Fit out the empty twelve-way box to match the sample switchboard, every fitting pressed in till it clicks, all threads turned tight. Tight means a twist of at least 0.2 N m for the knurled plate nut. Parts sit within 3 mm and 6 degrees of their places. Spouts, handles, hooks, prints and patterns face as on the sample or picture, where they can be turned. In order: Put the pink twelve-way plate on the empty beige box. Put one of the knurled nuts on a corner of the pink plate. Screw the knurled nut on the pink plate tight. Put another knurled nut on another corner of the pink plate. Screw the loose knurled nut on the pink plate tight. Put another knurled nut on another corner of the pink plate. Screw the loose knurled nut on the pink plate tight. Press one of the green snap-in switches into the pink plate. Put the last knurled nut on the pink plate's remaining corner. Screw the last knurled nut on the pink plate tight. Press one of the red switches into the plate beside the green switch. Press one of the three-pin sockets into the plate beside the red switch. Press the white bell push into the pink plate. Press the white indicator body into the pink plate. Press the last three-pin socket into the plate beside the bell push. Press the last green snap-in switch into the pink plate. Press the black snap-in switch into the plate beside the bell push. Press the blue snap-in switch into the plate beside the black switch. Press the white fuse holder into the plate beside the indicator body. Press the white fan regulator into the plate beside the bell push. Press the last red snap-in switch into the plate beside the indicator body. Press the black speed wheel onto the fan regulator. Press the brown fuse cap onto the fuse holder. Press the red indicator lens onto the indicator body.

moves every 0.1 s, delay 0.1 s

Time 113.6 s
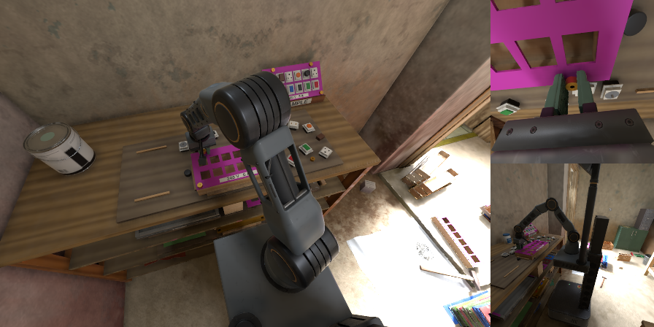C555 R457651369495599513406500466017e499550308

hold
hold
hold
R500500500498505500500
R500500499495513498500
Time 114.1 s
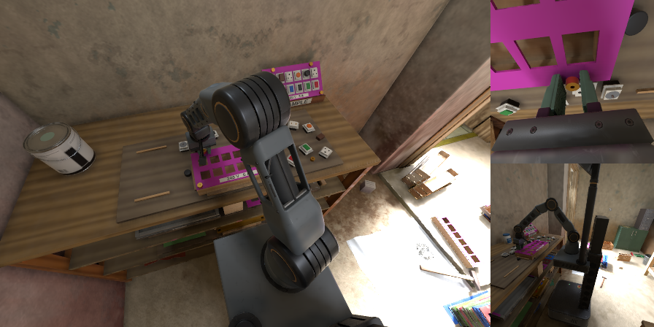C555 R457651369495599513406500466024e499551308

R501501499492519498500
R500501500491521498500
R500500500493516499476
R500500500496507500500
R500500500499502500500
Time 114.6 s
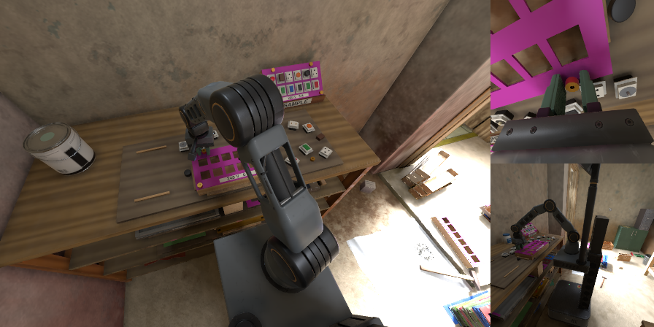C555 R458651369500600501400500495024e497554311

hold
hold
hold
R500501500500512500500
R500501500500535500500
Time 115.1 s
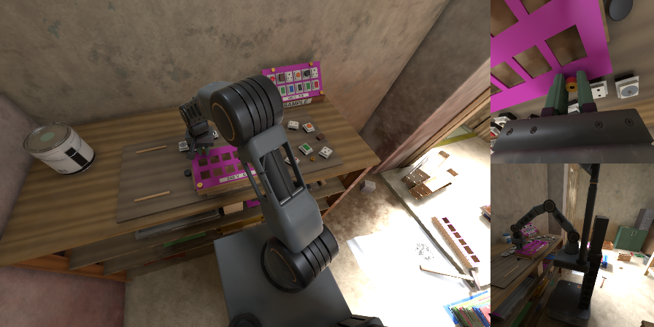C555 R458651369500600500400500497017e497554312

R500502500500551500500
R500502500500556500500
R500502500500556500500
R500502500499556500500
R500502500499556500500
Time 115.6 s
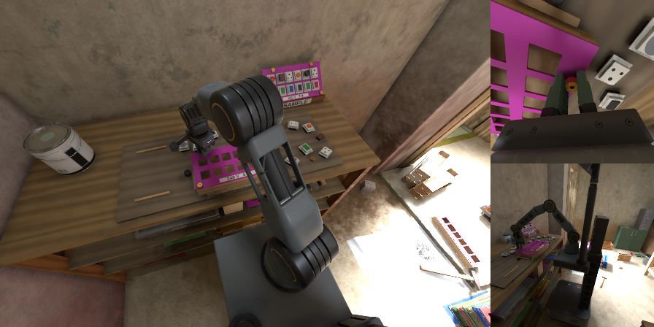C555 R458651369500600501434499575017e497554312

R500502500499556500500
R500502500499557500500
R500501500499556500500
R500501500499556500500
R500501500499556500500
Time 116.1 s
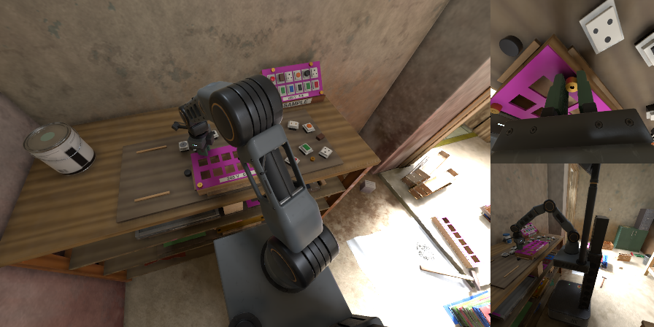C555 R458651369501600501533499594017e497554312

R500501500499556500500
R500501500499556500500
R500501500499556501500
R500501500499556501500
R500501500499556501500
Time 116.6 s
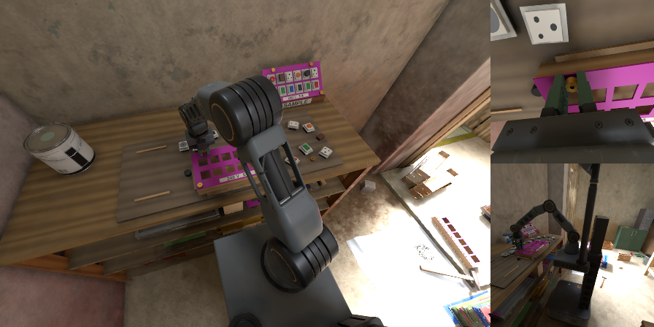C555 R458652369501600500598499518017e497554312

R500501500499556501500
R500501500499557501500
R500501500500556501500
R500501500500556501500
R500501500500556501500
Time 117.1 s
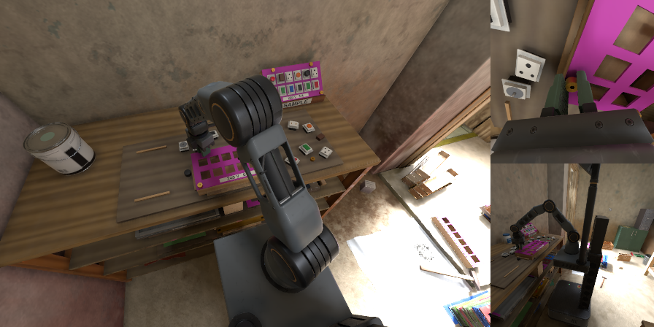C555 R458652369501600500563499423017e497554312

R501501500500556501500
R501501500500556501500
R501501500500556500500
R501501500500556500500
R501501500500543500500
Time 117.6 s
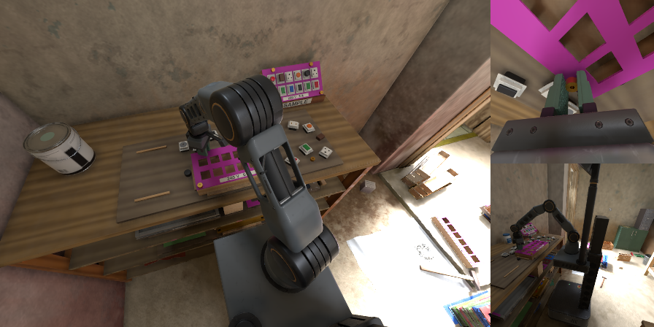C555 R457652369500600500464500407017e497554312

R501501500500521500500
hold
hold
R500501500500500500510
R500501500500500500507
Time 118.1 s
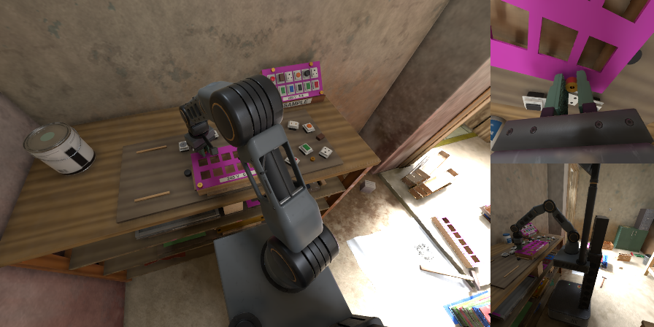C555 R458652369500600500430500428017e497554312

hold
hold
R500500500500495500500
R501499500500475500500
R500499500500454501500
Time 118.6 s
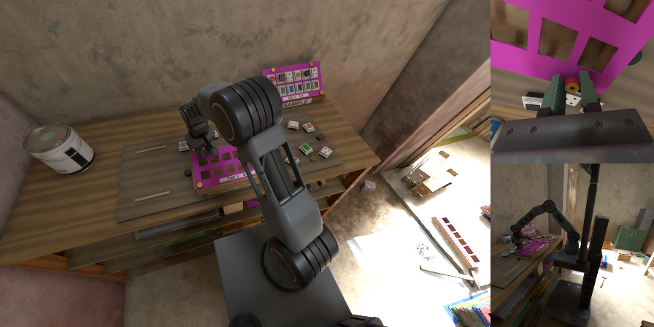C555 R457652369500600500432500427024e497554312

R500499500500444501500
R500499500501443500500
R500499500501443500500
R500500500500442500500
R500500501500442500500
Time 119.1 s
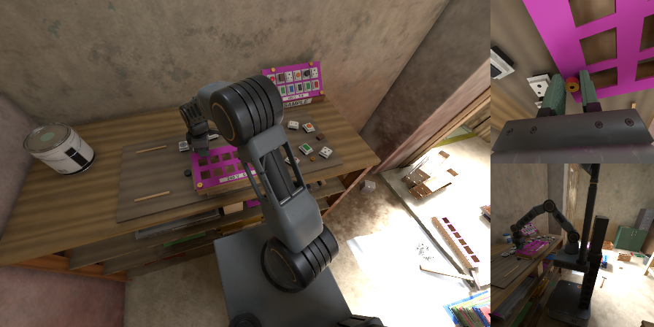C555 R458651369500600500524500403024e497554312

R500500500500442500500
R500500500500443500500
R500500500500443500500
R500500500500442500500
R500500500500442500500
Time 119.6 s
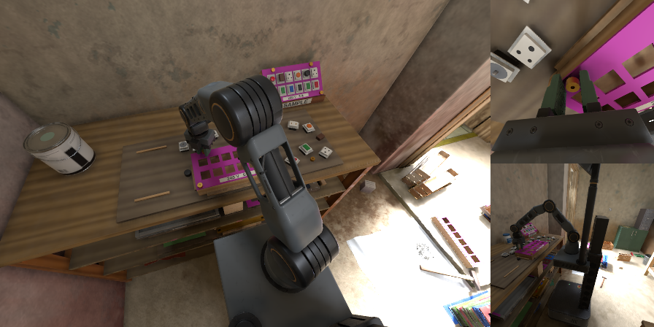C555 R457651369500600500597499476024e497554312

R500500500500442500500
R500500500500443500500
R500500500500443500500
R500500500500442500500
R500500500500442501500
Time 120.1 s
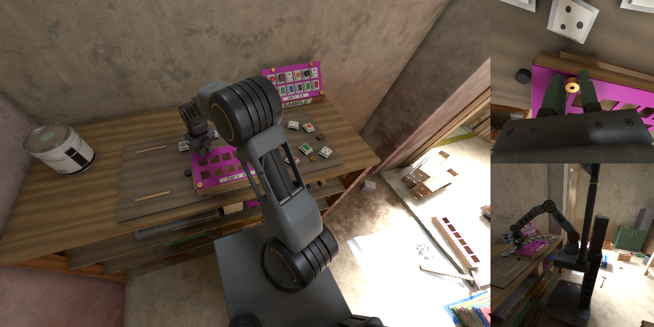C555 R457651369501600500567499575024e497554312

R500500500500442501500
R501500500500442500500
R501500500501442500500
R500500500501443500500
R500500500500443500500
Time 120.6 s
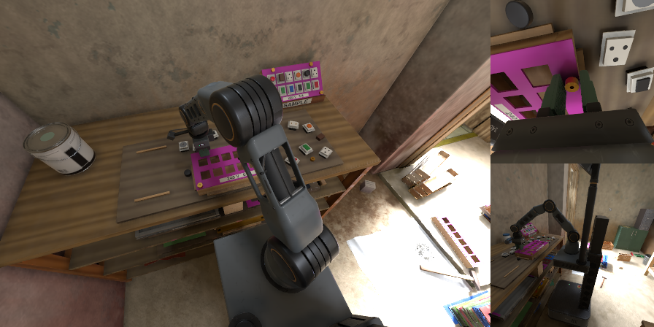C555 R458652369500600500464500593024e497554312

R500500500500442500500
R500500500500446500476
R500499500500467500500
R500500500500488500500
R500500500
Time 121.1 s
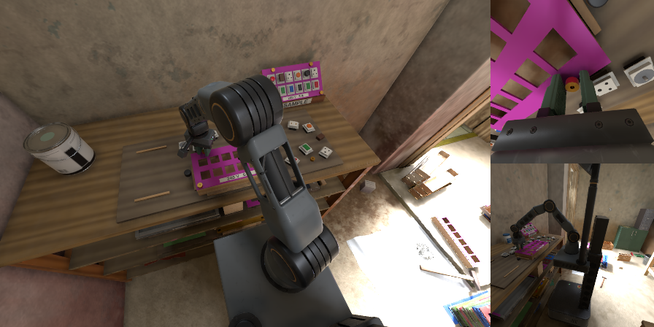C555 R458651369500600500403500526023e497554312

hold
hold
R500500500500504500500
R500500500500525500500
R500500500500547500500
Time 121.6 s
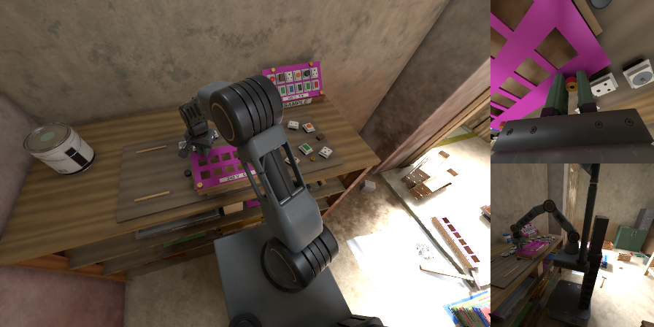C555 R458651369500600500404500526017e497554312

R500500500500556500500
R500500500500557500500
R500500500500558500500
R500500500500558500500
R500500500500557500500
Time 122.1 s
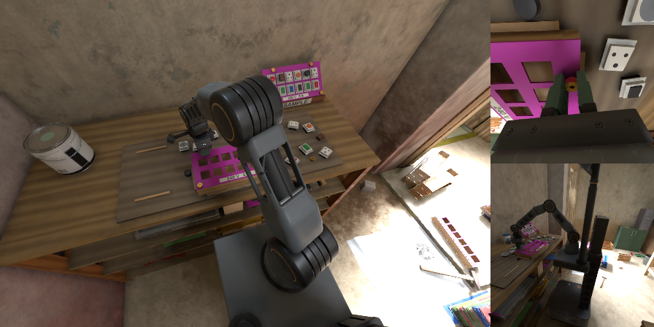C555 R458651369500600501470500595017e497554312

R500500500499557500500
R500500500499558500500
R500500500500558500500
R500500500499558500500
R500500500499558500500
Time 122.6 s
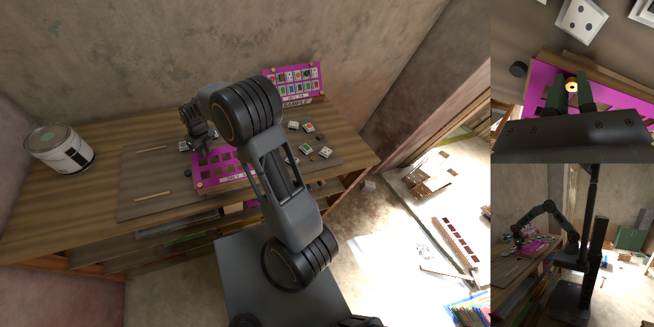C555 R458651369501600500570499571017e497554312

R500500500499558500500
R500500500499558500500
R500500500499558500500
R500500500499558500500
R500500500499558501500
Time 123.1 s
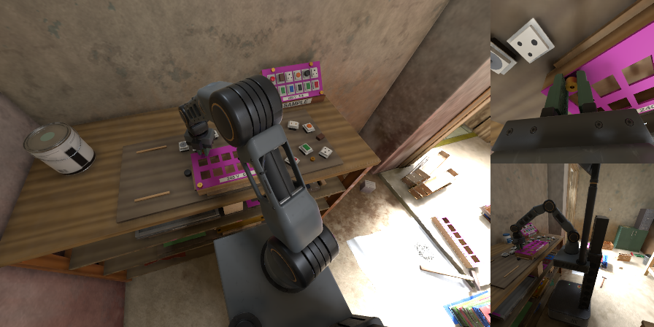C555 R458652369501600500595499470017e497554312

R500500500499558501500
R500500500499557501500
R500500500499558501500
R500500500500558501500
R500500500500558501500
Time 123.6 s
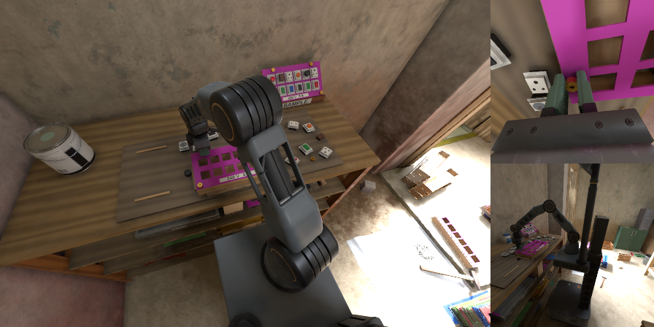C555 R458652369500600500517500401017e497554312

R500500500499558501500
R500500500500554501500
R500500500500533501500
R500500500500512501500
hold
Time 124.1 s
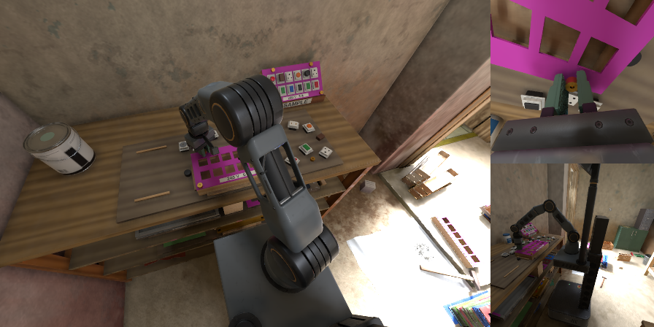C555 R458652369500600500431500428017e497554312

hold
R500500500500500501510
R500500500500500501507
hold
hold
R500500500500496500500
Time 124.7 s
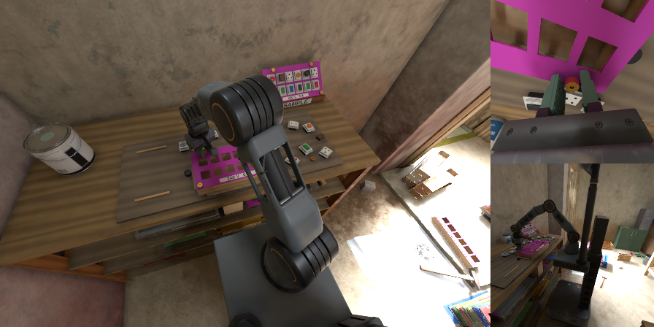C555 R458652369500600500429500429027e497554312

R500500500500476500500
R500500500500454500500
R500500501500444500500
R500500500500442500500
R500500500500442500500
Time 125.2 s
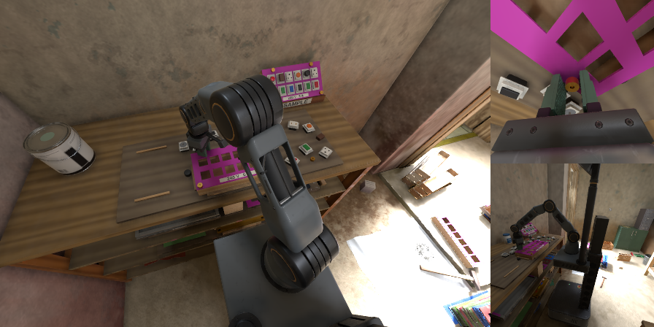C555 R457652369500600500479500402024e497554312

R500500500500443501500
R500500500500443501500
R501500500500442500500
R500500500500443500500
R500500500500442500500
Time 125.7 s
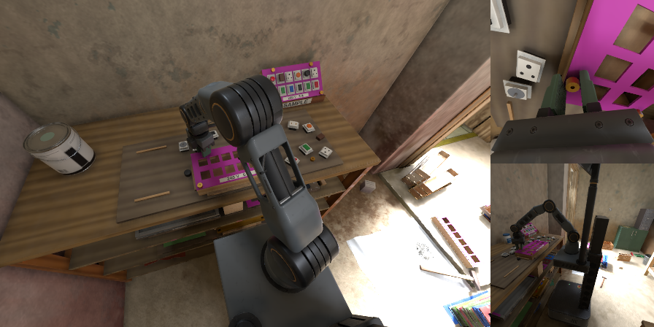C555 R458652369500600499577500436024e497554312

R500500500501442500500
R500499500501442500500
R500500500500443500500
R500500500500443500500
R500500500500442500500
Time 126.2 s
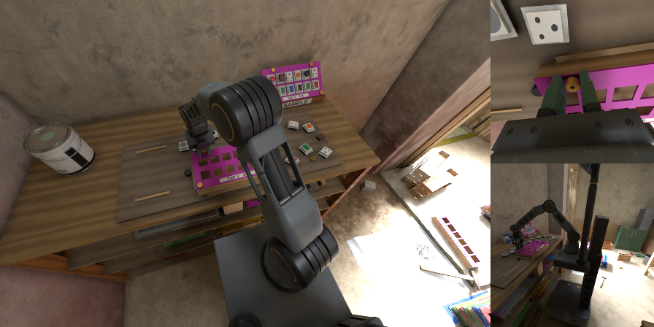C555 R457652369501600500592499539024e497554312

R500500500500442500500
R500500500500442500500
R500500500500443500500
R500500500500443500500
R500500500500443500500
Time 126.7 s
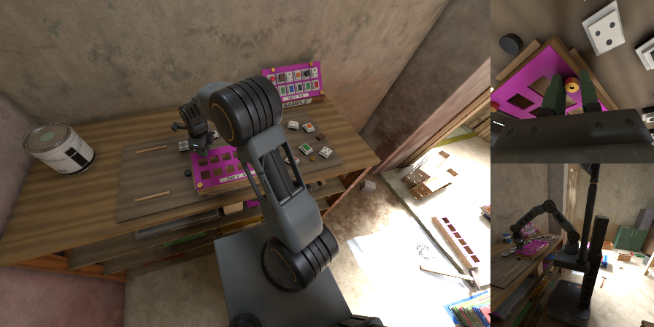C555 R457652369501600500508500600024e497554312

R500500500500443500500
R500500500500442501500
R500500500500442501500
R500500500501446500476
R500500500501466500500
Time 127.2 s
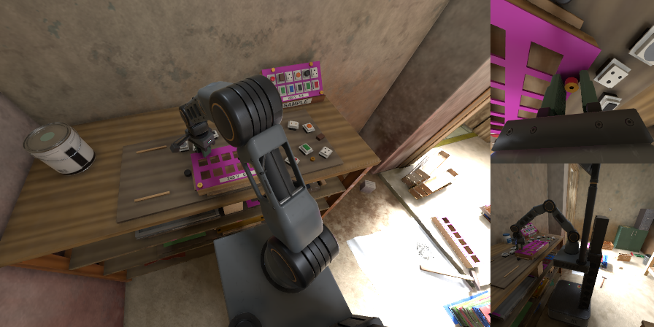C555 R457652369500600500416500554024e497554312

R500499500500488500500
hold
hold
R500500500
R500500500500505500500
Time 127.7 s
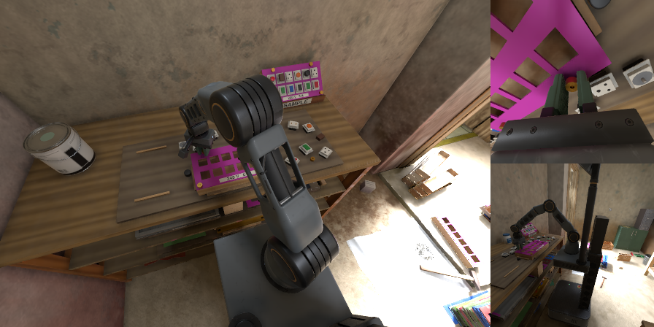C555 R457652369500600501403500526017e497554312

R500500500500525500500
R500500500500545500500
R500500500500555500500
R500500500500557500500
R500500500499558500500
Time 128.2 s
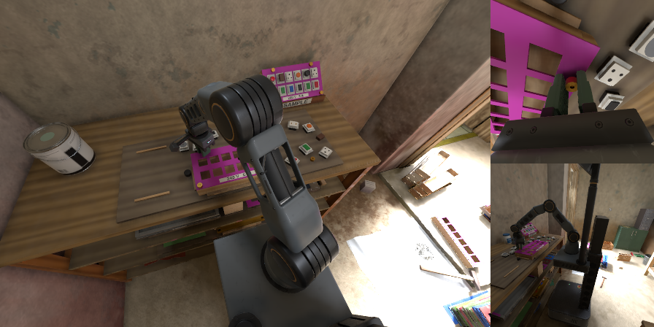C555 R457652369500600501433499574017e497554312

R500500500499558500500
R500500500500557500500
R500500500499558500500
R500500500499558500500
R500500500499557500500
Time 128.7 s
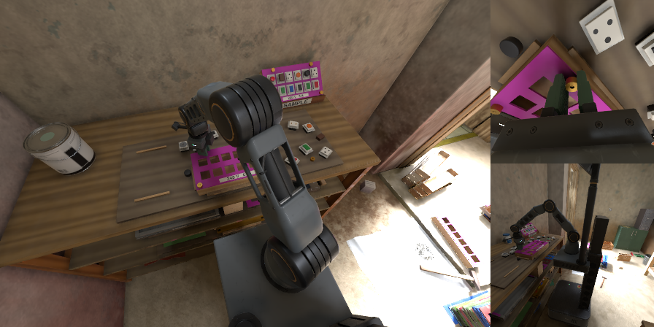C555 R458652369501600501535499594017e497554312

R500500500499558500500
R500500500499558500500
R500500500499557500500
R500500500499557501500
R500500500499558501500
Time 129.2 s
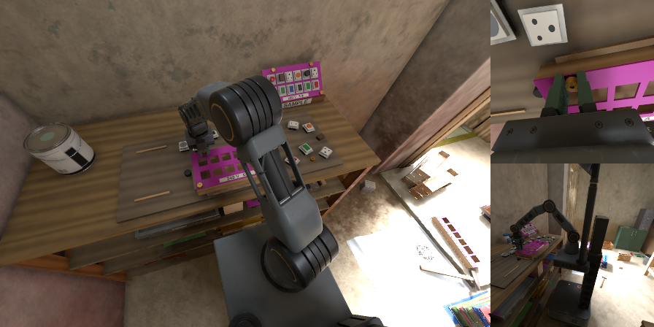C555 R457652369501600500599499513017e497554312

R500500500499558501500
R500500500500558501500
R500500500500558501500
R500500500500558501500
R500500501500558501500
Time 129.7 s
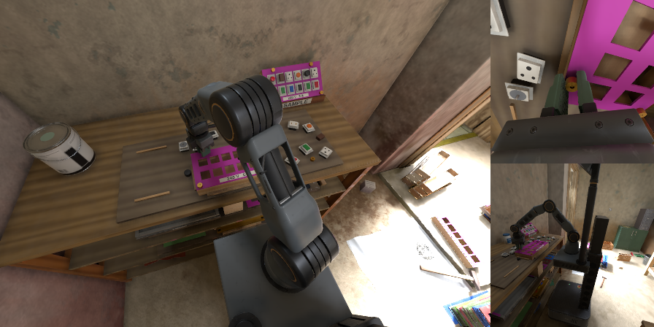C555 R457652369500600500558499418017e497554312

R500500501500558501500
R500500500500557500500
R500500500500557500500
R500500500500553500500
R500500500500534500500
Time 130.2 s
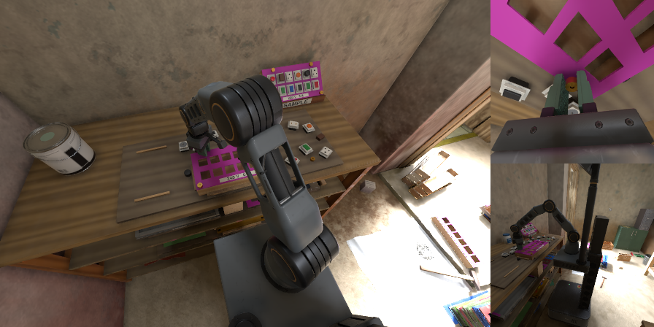C555 R457652369500600500454500411017e497554312

hold
R500500500500502500500
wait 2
R500500500500500500510
R500500500500500500507
hold
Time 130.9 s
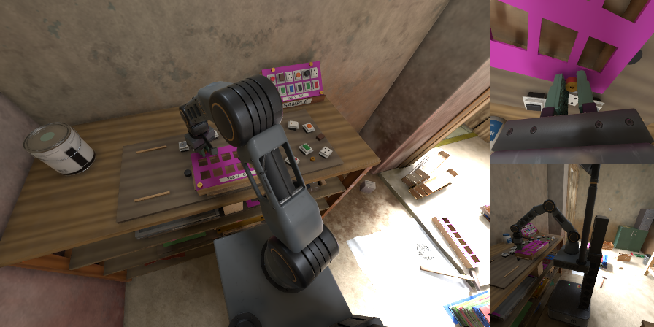C555 R457652369500600500430500429017e497554312

hold
hold
hold
R500500500500496500500
R500500500500475501500
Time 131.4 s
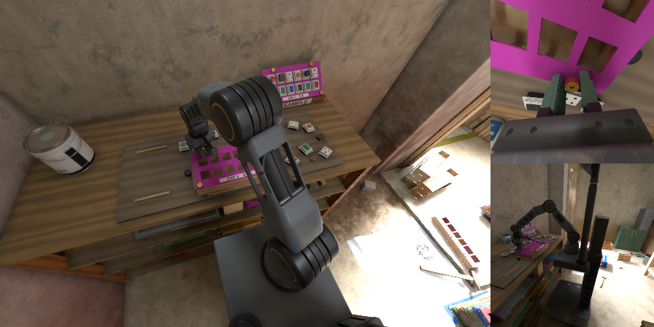C555 R457652369500600500430500428024e497554312

R500500500500453501500
R500500500500444500500
R500500500500442500500
R500500500501441500500
R501500501501441500500
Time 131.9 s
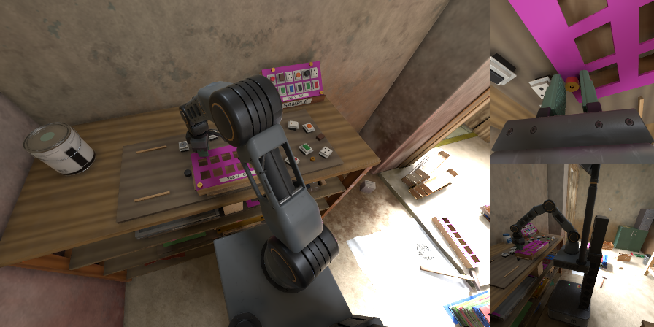C555 R457652369500600499514499401024e497554312

R500500500500442500500
R500500500500442500500
R500500500500442500500
R500500500500442500500
R500500500500441500500
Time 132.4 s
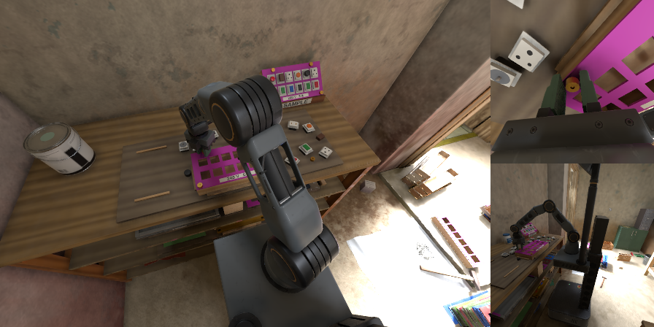C555 R457652369500600500595500467024e497554312

R500500500500441500500
R500500500500442500500
R500500500500442500500
R500500500500441500500
R500499500500441500500
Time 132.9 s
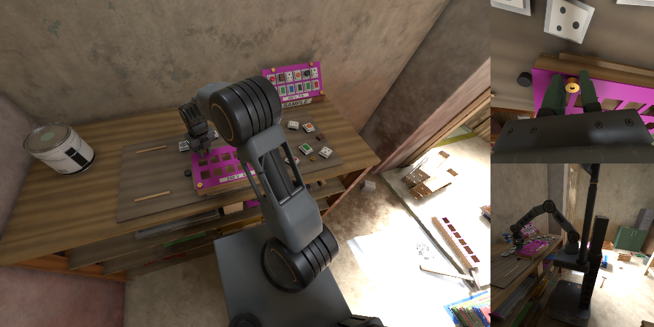C555 R457652369501600500571499570024e497554312

R500500500500441500500
R500500500500441500500
R500500500500442500500
R500500500500442501500
R500500500500441501500
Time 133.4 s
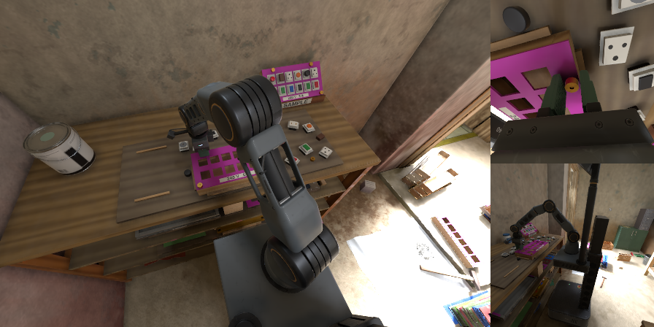C555 R457652369501600500469500595024e497554312

R500500500500441500500
R500500500501442500500
R500500500501442500500
R501499500500442500500
R500500500500445500476
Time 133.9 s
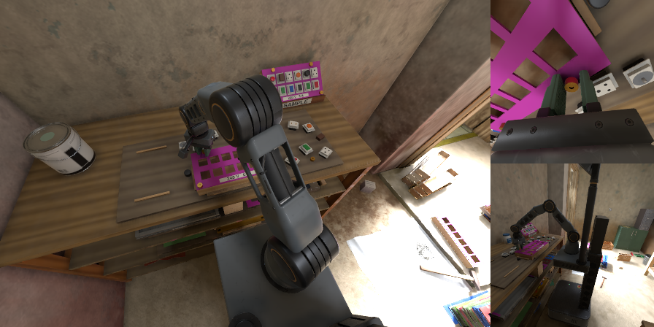C555 R457652369500600501401500516024e497554312

R500500500500465500500
hold
hold
hold
hold
R500500500500504500500
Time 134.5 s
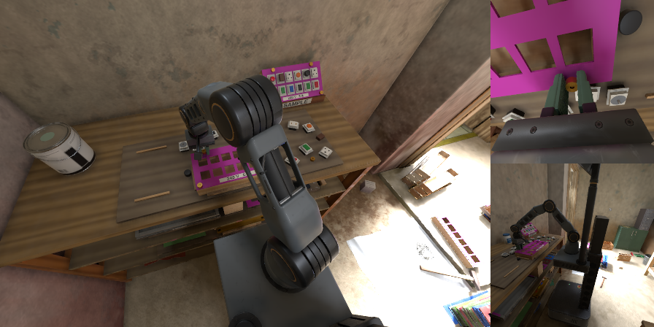C555 R457652369500600500403500474017e497554312

R500500500500524500500
R500500500500547500500
R500500500500557500500
R500500500500558500500
R500500500500558500500
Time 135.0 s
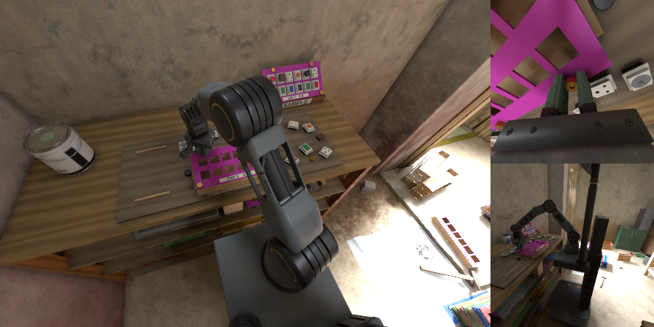C555 R457652369500600501405500532017e497554312

R500500501500558500500
R500500501500559500500
R500500500500559500500
R500500500500559500500
R500500500500558500500
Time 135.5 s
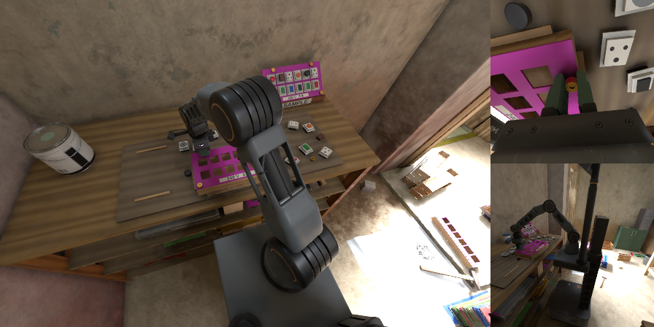C555 R458652369501600501486499599017e497554312

R500500501499558500500
R500500501499558500500
R500500501500559500500
R500500501500559500500
R500500501499558500500
